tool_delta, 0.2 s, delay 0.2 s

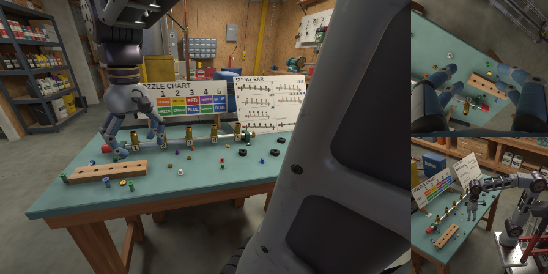R -168 199 345, -3 100 3, -72 0 -69, 71, tips 18 -48 147, 18 39 141, -18 39 141, -18 -39 141. Base. Head -47 27. Camera 366, 0 46 89, 100 0 0

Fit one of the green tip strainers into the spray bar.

R467523583500497503478t500515486i500490489m500490489r500510489 B500500500
